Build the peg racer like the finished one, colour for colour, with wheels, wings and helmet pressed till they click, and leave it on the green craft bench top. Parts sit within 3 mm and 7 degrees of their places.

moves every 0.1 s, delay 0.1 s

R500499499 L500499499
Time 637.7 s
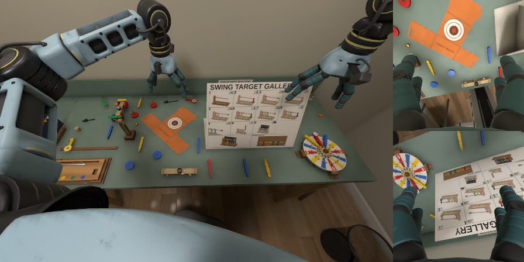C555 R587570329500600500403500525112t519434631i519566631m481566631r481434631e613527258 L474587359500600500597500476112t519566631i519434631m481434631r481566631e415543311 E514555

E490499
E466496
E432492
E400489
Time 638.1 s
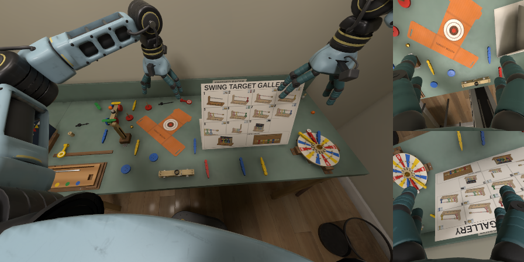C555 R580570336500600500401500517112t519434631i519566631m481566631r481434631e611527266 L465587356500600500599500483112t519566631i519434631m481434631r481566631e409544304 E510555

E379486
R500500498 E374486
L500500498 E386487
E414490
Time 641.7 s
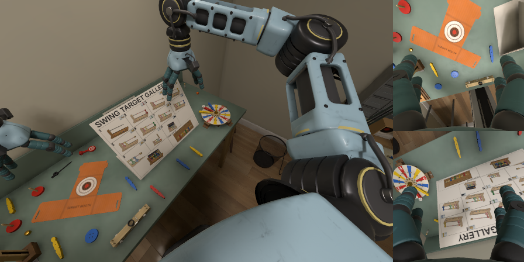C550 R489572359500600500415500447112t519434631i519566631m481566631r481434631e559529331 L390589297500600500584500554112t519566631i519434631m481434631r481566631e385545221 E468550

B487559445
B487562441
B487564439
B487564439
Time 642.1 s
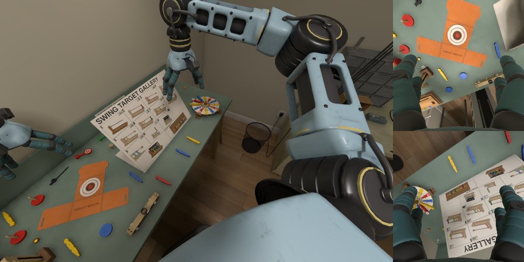C550 R490572360500600500415500447112t519434631i519566631m481566631r481434631e559529333 L391589298500600500584500554112t519566631i519434631m481434631r481566631e386545222 E468550

B487562442
B488558445
B489553450
B490546457
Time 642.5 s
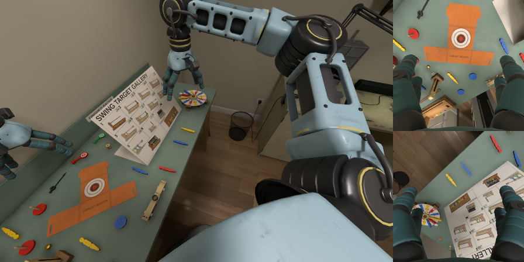C550 R490572360500600500415500447112t519434631i519566631m481566631r481434631e560529333 L391589298500600500584500554112t519566631i519434631m481434631r481566631e387545223 E468550

B491537465
B493527473
B496517483
hold
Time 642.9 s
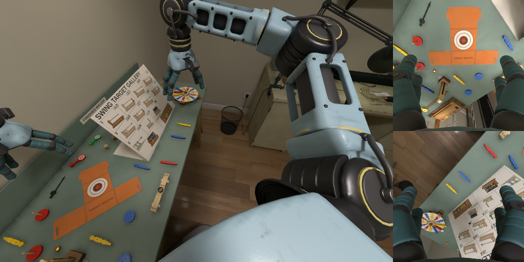C550 R490572360500600500415500447112t519434631i519566631m481566631r481434631e560529331 L391589298500600500584500554112t519566631i519434631m481434631r481566631e386545223 E468550

hold
hold
hold
hold
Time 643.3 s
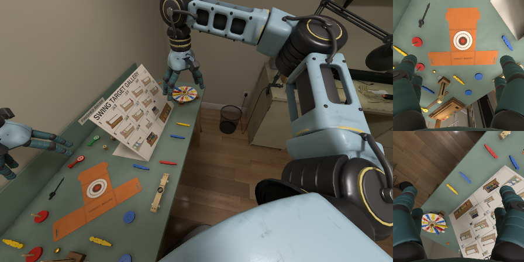C550 R490572359500600500415500447112t519434631i519566631m481566631r481434631e559529328 L391589298500600500584500553112t519566631i519434631m481434631r481566631e384545222 E468550

hold
hold
hold
hold
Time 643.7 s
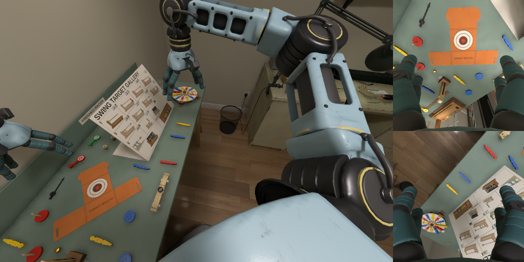C550 R490572360500600500415500447112t519434631i519566631m481566631r481434631e560529329 L391589298500600500584500554112t519566631i519434631m481434631r481566631e384545222 E468550

hold
hold
hold
R498505493500488500500t500512500i500488500m500488500r500512500
R496511486500474500500
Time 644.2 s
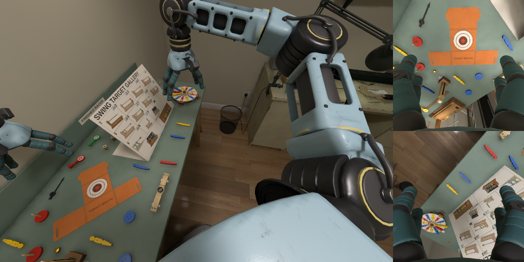C550 R490572359500600500415500447112t519434631i519566631m481566631r481434631e560529329 L391589298500600500584500554112t519566631i519434631m481434631r481566631e384545222 E468550

R494517480500460500500t500511500i500489500m500489500r500511500
R493520476500452500500t500510499i500490499m500490499r500510499
R492522473500447500500t500511498i500490500m500490500r500510500
R491523472500445500500t500511493i500489495m500489495r500511495
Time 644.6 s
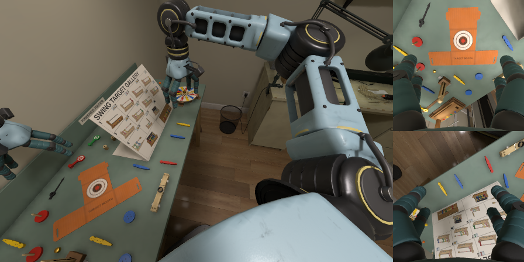C550 R488577354500600500440500420088t519448631i519552632m481552632r481448632e560531329 L391589298500600500584500554112t519566631i519434631m481434631r481566631e384545222 E468550

R491524472499445500500t500515485i500489488m500489488r500511488
R491524472499445501500t500515484i500483483m500483483r500517483e496508503
R491524472499445501500t500512486i500486484m500486484r500514484
R491524472500444500500t500505495i500489489m500489489r500511489
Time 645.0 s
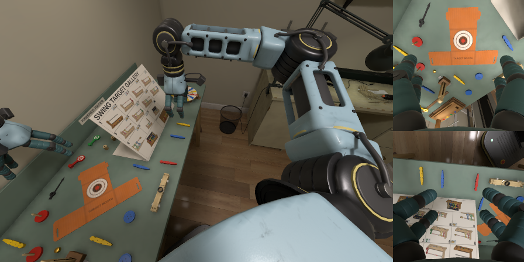C550 R485585346501600500499500400054t519467618i519537622m481537622r481463622e560534331 L391589298500600500584500554112t519566631i519434631m481434631r481566631e384545222 E468550

R491523472500444500500t500503497i500496495m500496495r500504495
R491523472500444500500t500501500i500499500m500499500r500501500
R491523472499445500500t500506497i500492497m500492497r500508497
R491524472499445501500t500500499i500499500m500499500r500501500
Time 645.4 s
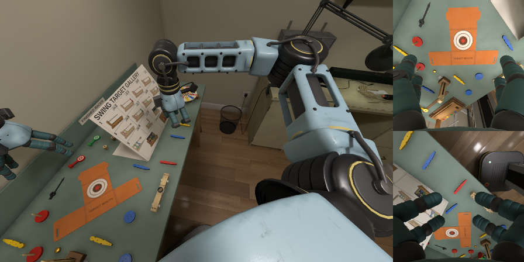C550 R482593337501600500558500419038t519473612i519527612m481527612r481473612e558537332 L391589298500600500584500554112t519566631i519434631m481434631r481566631e384545222 E468550

R491524472499444501500t500505497i500491495m500491495r500509495e488508502
R492523472500444501500t500498501i500503500m500503500r500497500e488508502
R492523472500444500500t500498501i500503500m500503500r500497500
R492522474500447500500
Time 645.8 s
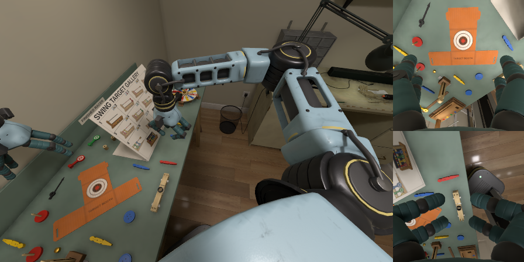C550 R479601328501600500595499469029t519477610i519522610m481522610r481478610e555540332 L391589298500600500584500554112t519566631i519434631m481434631r481566631e384545222 E468550

R494516481500462501500
hold
hold
hold
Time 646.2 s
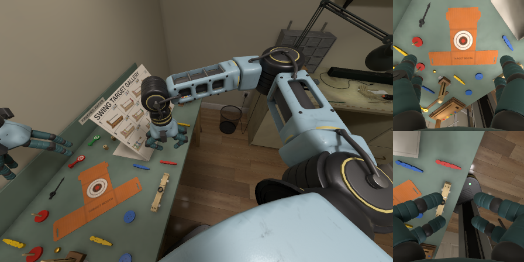C550 R476607321500600500599500516036t519474611i519526611m481526611r481474611e552543333 L391589298500600500584500554112t519566631i519434631m481434631r481566631e385545222 E468550

hold
R501500499500500500500
R499504495500490500500
R496511487500474500500
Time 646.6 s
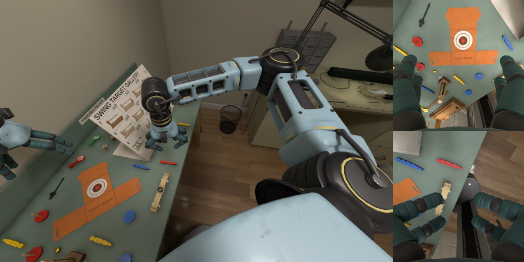C550 R476607321500600500598500518036t519474611i519526611m481526611r481474611e552543333 L391589298500600500584500554112t519566631i519434631m481434631r481566631e384545222 E468550

R494518479500458500500
R492522474500449500500
R491523472500445500500e480508500
R491523472500445500500
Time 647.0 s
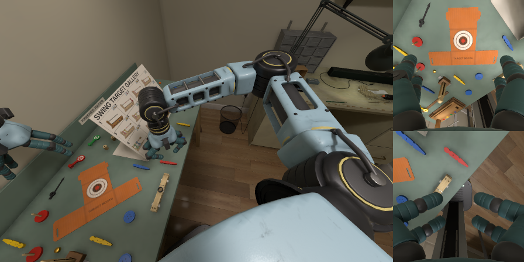C550 R474612316500600500585500553036t519474611i519526611m481526611r481474611e548546333 L391589298500600500584500554112t519566631i519434631m481434631r481566631e384545222 E468550

R492523473500445500500
R492524473500445500500
R492524473499444501500
R491524472499444501500
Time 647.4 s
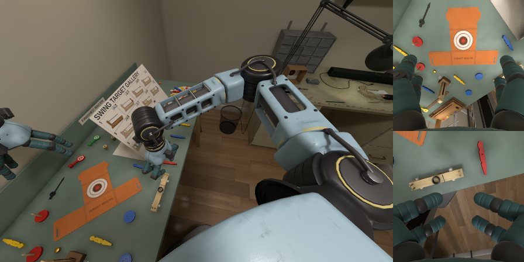C550 R471620307501600501537499593036t519474611i519526611m481526611r481474611e541549333 L391589298500600500584500554112t519566631i519434631m481434631r481566631e384545222 E468550

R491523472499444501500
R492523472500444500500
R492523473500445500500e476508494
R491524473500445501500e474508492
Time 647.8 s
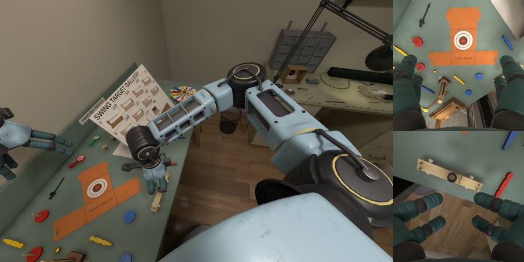C550 R468628298501600500475500597036t519474611i519526611m481526611r481474611e534553332 L391589298500600500584500554112t519566631i519434631m481434631r481566631e384545222 E468550

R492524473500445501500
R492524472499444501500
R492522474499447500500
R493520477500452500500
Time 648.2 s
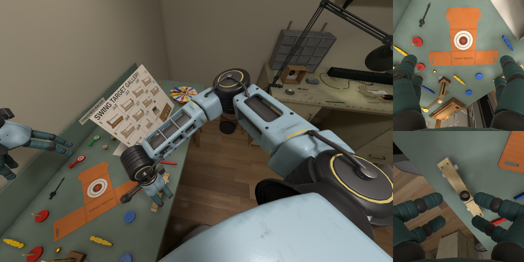C550 R465636289500600500422500563036t519474611i519526611m481526611r481474611e525556329 L391589298500600500584500554112t519566631i519434631m481434631r481566631e385545222 E468550

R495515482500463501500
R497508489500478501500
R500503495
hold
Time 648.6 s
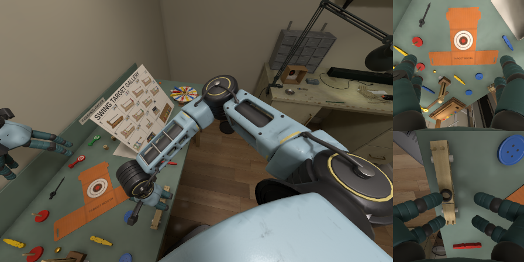C550 R463641283500600500403500522036t519474611i519526611m481526611r481474611e519558326 L391589298500600500584500554112t519566631i519434631m481434631r481566631e385545222 E468550

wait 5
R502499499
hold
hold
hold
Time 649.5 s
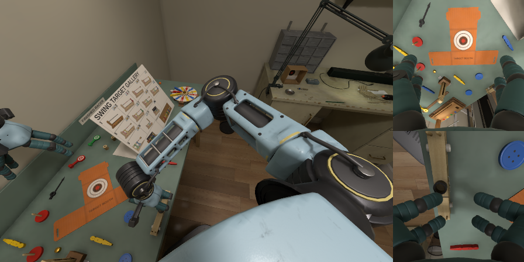C550 R463642283500600500402500520036t519474611i519526611m481526611r481474611e519558326 L391589298500600500584500554112t519566631i519434631m481434631r481566631e385545222 E468550

R505500482
R508500465
R510501451
R510500449500501500500
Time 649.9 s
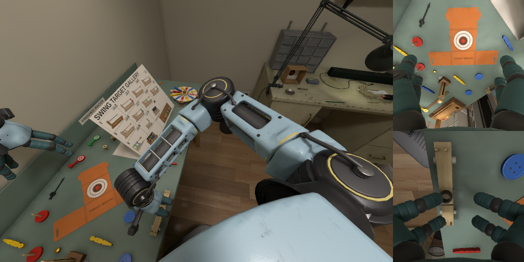C550 R464642276500600500402500520036t519474611i519526611m481526611r481474611e517559325 L391589298500600500584500554112t519566631i519434631m481434631r481566631e384545222 E468550

R508500463
R505500479
hold
hold
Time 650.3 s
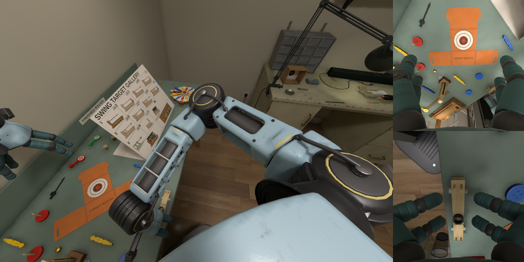C550 R466642265500600501402500521036t519474611i519526611m481526611r481474611e511561321 L391589298500600500584500554112t519566631i519434631m481434631r481566631e385545223 E468550

hold
hold
R501506499
R501513499
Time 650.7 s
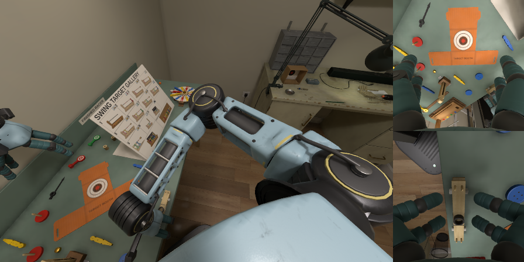C550 R466642265500600500402500521036t519474611i519526611m481526611r481474611e511561321 L391589298500600500584500554112t519566631i519434631m481434631r481566631e385545222 E468550

R501521499499500500500
R501525500
R501525499
R501521500
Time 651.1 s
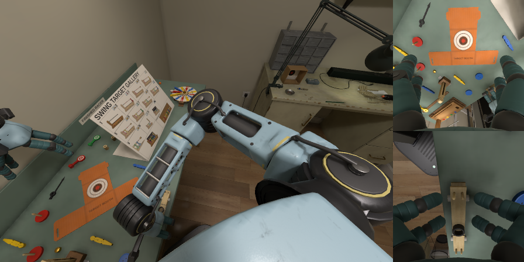C550 R466649265500600500402500521036t519474611i519526611m481526611r481474611e510564320 L391589298500600500584500554112t519566631i519434631m481434631r481566631e385545222 E468550

R501516499
R501511500
R502507500
hold
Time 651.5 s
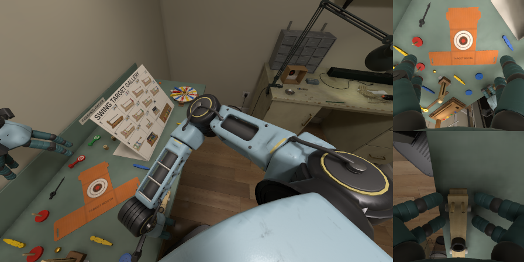C550 R466654265500600499402500521036t519474611i519526611m481526611r481474611e510567319 L391589298500600500584500554112t519566631i519434631m481434631r481566631e385545222 E468550

hold
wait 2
Rt500503498i500497498m500497498r500503498 Lt500488500i500512500m500512500r500488500
hold
Lt500489500i500511500m500511500r500489500
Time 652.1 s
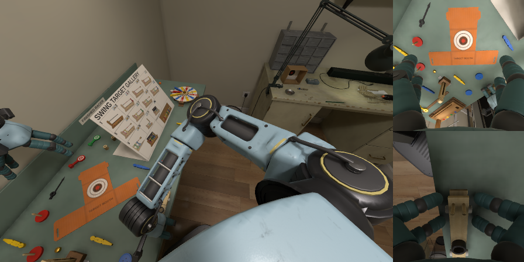C550 R466655265500600499402500521035t519474611i519526610m481526610r481474610e510568319 L391589298500600500584500554111t519563631i519436631m481436631r481564631e385545222 E468550

Rt500505500i500496500m500496500r500504500 Lt500489499i500510499m500510499r500490499
Rt500505500i500495500m500495500r500505500 Lt500489498i500511500m500511500r500489500
Rt500505500i500495500m500495500r500505500 Lt500489493i500511495m500511495r500489495
Rt500505500i500495500m500495500r500505500 Lt500485484i500512488m500512488r500488488
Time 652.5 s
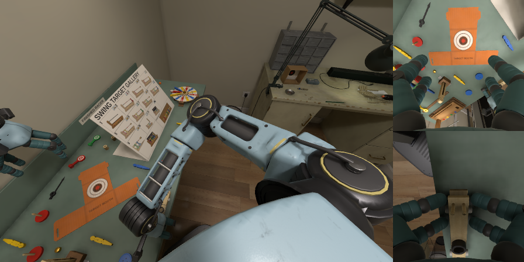C550 R466655265500600499402500521025t519480609i519521609m481521609r481479609e510568319 L391589298500600500584500554080t519547631i519451631m481451631r481549631e385545222 E468550

Rt500505500i500495500m500495500r500505500 Lt500485483i500517482m500517482r500483482
Rt500505500i500495500m500499500r500505500 Lt500488487i500514484m500514484r500486484
Rt500501499i500499499m500498499r500502499 Lt500495495i500507492m500507492r500493492
Rt500502498i500496497m500495497r500504497 Lt500498498i500504495m500504495r500496495
